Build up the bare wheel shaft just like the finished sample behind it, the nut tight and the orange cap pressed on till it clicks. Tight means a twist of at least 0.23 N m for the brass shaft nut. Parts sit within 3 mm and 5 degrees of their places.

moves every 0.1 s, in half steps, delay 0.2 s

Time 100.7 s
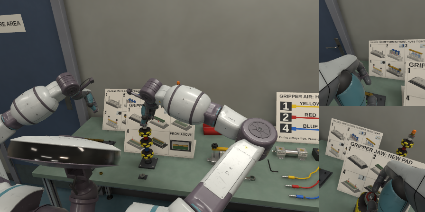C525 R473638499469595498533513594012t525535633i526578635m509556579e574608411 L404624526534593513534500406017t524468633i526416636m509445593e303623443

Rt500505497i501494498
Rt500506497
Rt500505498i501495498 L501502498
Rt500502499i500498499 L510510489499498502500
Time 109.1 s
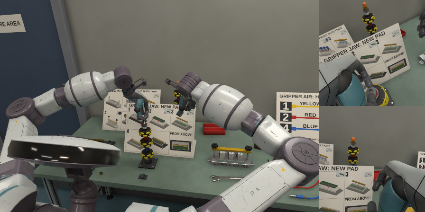C525 R522624499470593522560500580016t524533633i526583635m509554593e595611382 L470632501510594467476470408007t524462634i527426635m509444579e349598465

L500508502
L500510502
L500510502
hold
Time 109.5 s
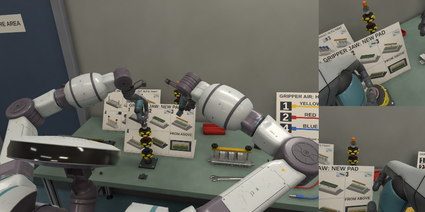C525 R522624499470593522560500580016t524533633i526583635m509554593e595611382 L470633501510594467476470408007t524462634i527426635m509444579e349599465

hold
hold
L500506500
L500510500
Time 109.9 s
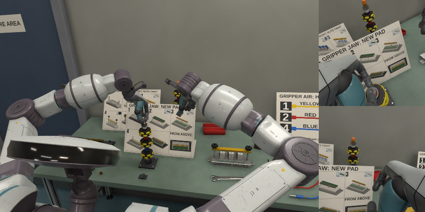C525 R522624499470593522560500580016t524533633i526583635m509554593e595611382 L470634501510594467476471408007t524462634i527426635m509444579e349599465

L500514502
L500512502
L500512500
L500510500t501496498i500502500
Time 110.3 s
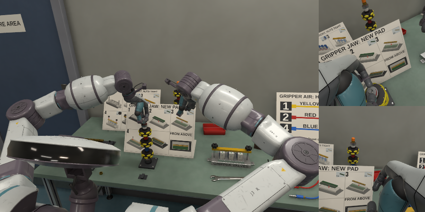C525 R522624499470593522560500580016t524533633i526583635m509554593e595611382 L470637501510594468476471408007t524462634i527426635m509444579e349600465

Lt500499499i500500501
Lt500500499i500499501
Lt500501500i500498501
hold
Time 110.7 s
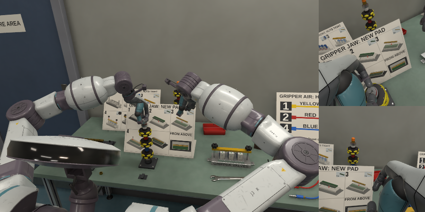C525 R522624499470593522560500580016t524533633i526583635m509554593e595611382 L470637501510594468476471407008t524464634i527427634m509444579e349601465

Lt500501500i499497501
Lt500503500i499494502
Lt500505500i498488502m500501504
Lt500503500i498487502m500500507
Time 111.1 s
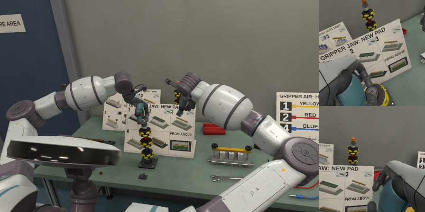C525 R522624499470593522560500580016t524533633i526583635m509554593e595611382 L470637501510594468476471407010t524465634i527426633m509444579e348601465

L500506500t500500499i498487502m500500507
Li499496501m500500508
Li500502500m500501506
L498498499t500499500i501504500m500501505
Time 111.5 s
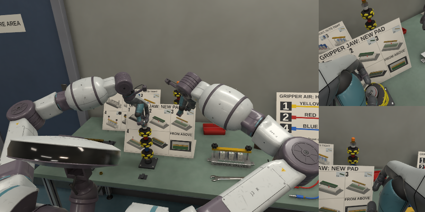C525 R522624499470593522560500580016t524533633i526583635m509554593e595611382 L470638501510594467476471408019t524468633i525412636m509445587e349601465

L486492501m500500503
L467486508500498500500m500500502
L438478515500496498500i500501500e450496479
L411472517501494498500e427498468
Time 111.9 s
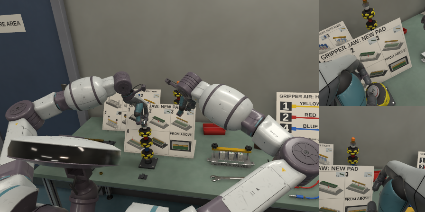C525 R522624499470593522560500580016t524533633i526583635m509554593e595611382 L467636502510594468476471407016t524467633i526416636m509445592e346601465

L395474515505486497500e412502459
L389484510507478494500
L388490504508472492500
L387496500511470493500e404518440
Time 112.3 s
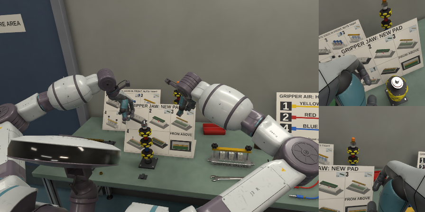C525 R522624499470593522560500580016t524533633i526583635m509554593e595611382 L446632505516595472485474404015t524467633i526417636m509446593e328602456

L387498500513468495500e407520436
L388498497513468495500e415522434
L388498497511468495500e418524431
L389498499511468495500e427528433
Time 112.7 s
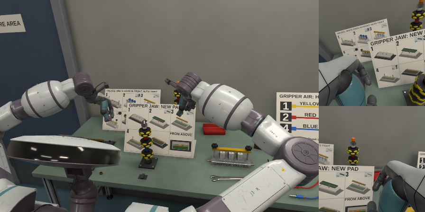C525 R522624499470593522560500580016t524533633i526583635m509554593e595611382 L421631505527595487508484402015t524467633i526417636m509446593e307607442

L389500499514468497500e433528432
L391500499514468497500
L393500499512470499500
L399500499512472499500
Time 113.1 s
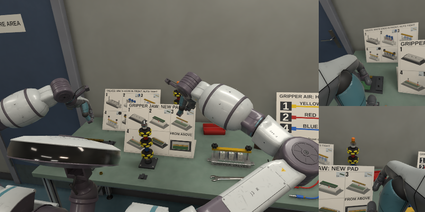C525 R522624499470593522560500580016t524533633i526583635m509554593e595611382 L397630506532595504531493405015t524467633i526417636m509446593e291614427

L426500499510478500500
L452500499506486501500
L478500501502492501500
hold
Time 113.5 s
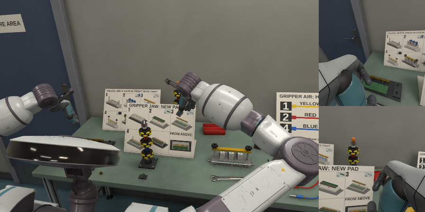C525 R522624499470593522560500580016t524533633i526583635m509554593e595611382 L380630506532593516546499411015t524467633i526417636m509446593e283620417

hold
hold
R486506491500498498500
R469514481497496497500
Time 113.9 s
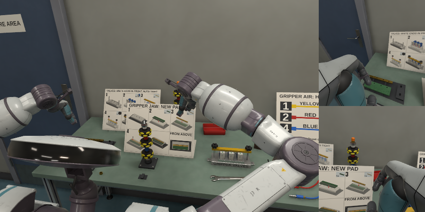C525 R522624499470593522560500580016t524533633i526583635m509554593e595611382 L379630506531594517548500412015t524467633i526417636m509446593e283620416

R447524467497494495500
R427532453497492495500
R418536447494490493500e490490517
R413538446494490493500e485488524
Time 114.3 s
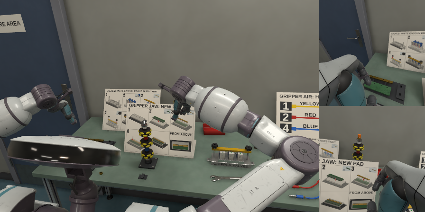C525 R511629492473594520557499582016t524533633i526583635m509554593e594611384 L379630506531594517547500412015t524467633i526417636m509446593e283620416

R411538445494488493500e482488529
R413538444494488493500e478488536 Le502506501
R413538444494490493500e471486542
R411540447494490493500e466484547
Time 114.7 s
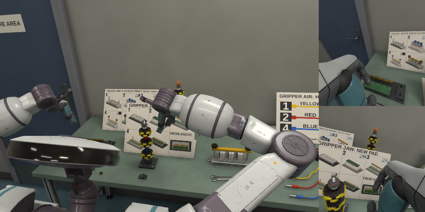C525 R492638479476596514550499587016t524533633i526583635m509554593e590608391 L379630506531594517547500412015t524467633i526417636m509446593e283620417

R408540452494488493500
R408544458494488491500
R404548469494488491500
R401548482496488493500
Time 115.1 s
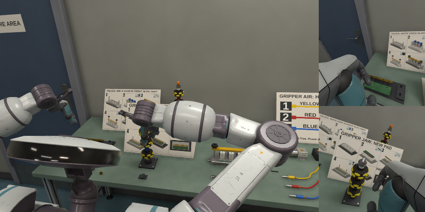C525 R472647468481598509542500591016t524533633i526583635m509554593e580605403 L379630506531594517547500412015t524467633i526417636m509446593e283620417

R400550495496486493500e420494578
R403552506496486491500e415498577
R404552521496488491500e409506577 L500500500
R406554530496490493500e408510571
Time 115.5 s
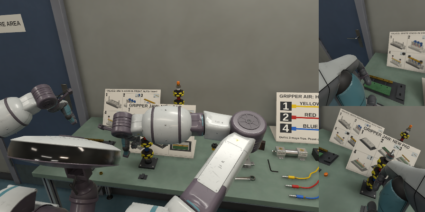C525 R451658466487599505533500594016t524533633i526583635m509554593e563604421 L379630506531594517547500412015t524467633i526417636m509446593e283620417

R411554540498490492500
R414554543499488494500
R415558542499488494500
R417562540501490494500
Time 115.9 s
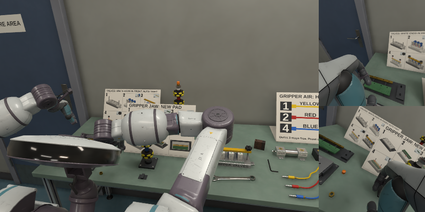C525 R431670474494600501525501597016t524533633i526583635m509554593e543607435 L379630506531594517548500412015t524467633i526417636m509446593e283620417

R424568536501490494500
R435570530501490494500
R457558518501494496500
R478542509502496500500
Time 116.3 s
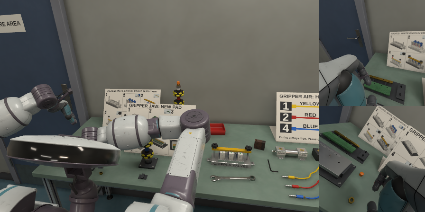C525 R415685482500600499518501598016t524533633i526583635m509554593e525614444 L379630506531594517548500412015t524467633i526417636m509446593e283620417

R495520503
R500506500
hold
hold
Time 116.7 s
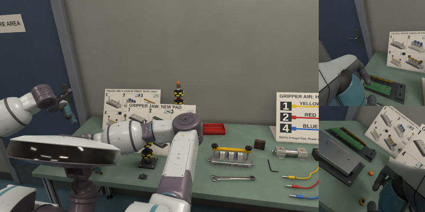C525 R412690483500600500516500599016t524533633i526583635m509554593e522617446 L379630506531594517547500412015t524467633i526417636m509446593e283620417

R496510499
R493524497500498500500
R491536498
R492540500t500502500i500499500
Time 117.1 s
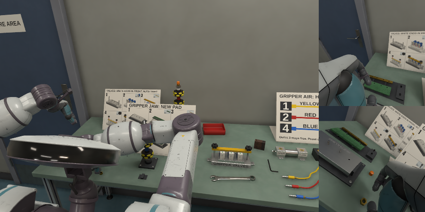C525 R411693483500600500516500599016t524533633i526583635m509554593e521619446 L379630506531594517547500412015t524467633i526417636m509446593e283620417

R494536499t500505500i500495500
R498528499
R500514500i501495500
Ri501495500
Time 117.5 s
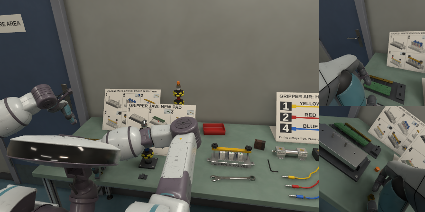C525 R410700482500600500515500599010t524536633i526579635m509554593e519623447 L379630506531594517547500412015t524467633i526417636m509446593e283620417

Rt500501500
Rt500502500i500496500
R500502500t500503500i500496501
Rt500504500i500496501
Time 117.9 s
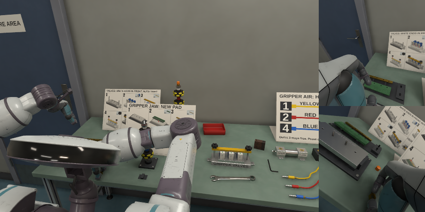C525 R410701482500600500515500599005t524538633i527574635m509554593e519623447 L379630506531594517547500412015t524467633i526417636m509446593e283620417

Rt500501499i500500499
R500500498t500503498i500499498m500500498
R500486500500496500500t501504497i501496497m500499496
R500464500500492500500
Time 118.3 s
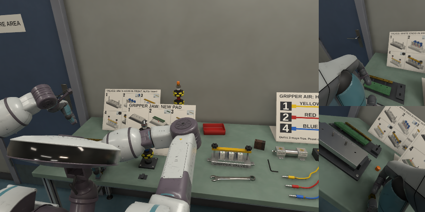C525 R410701482500600500515500599004t524540633i527573635m509554593e519623447 L379630506531594517547500412015t524467633i526417636m509446593e283620417

R504434501500488500500t501505499i501495499m500500496
R511408502500484500500m500500496
R520396506500482500500t500505499m500500496
R529396510500480500500t500506498i501494497m500500496
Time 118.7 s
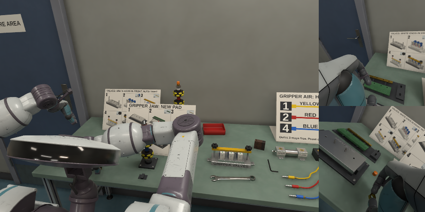C525 R411687483500600500506500600002t525541633i527573635m509554587e524616445 L379630506531594517547500412015t524467633i526417636m509446593e283620417

R540398513498480500500m500500496
R549404515498480500500e563456463
R558410519500480500500m500500497
R567414521500480500500
